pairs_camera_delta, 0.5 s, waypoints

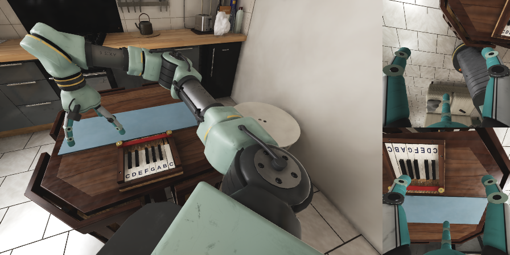R -303 1 488, 0 73 68, -98 -12 13, 142, tips 0 -82 147, 71 41 147, -71 41 147. L -490 98 203, 0 73 68, 56 -57 61, 142, tips 0 82 147, 71 -41 147, -71 -41 147. Base. Head -56 43. Camera 1293, 0 -73 -68

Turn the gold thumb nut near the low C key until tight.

done
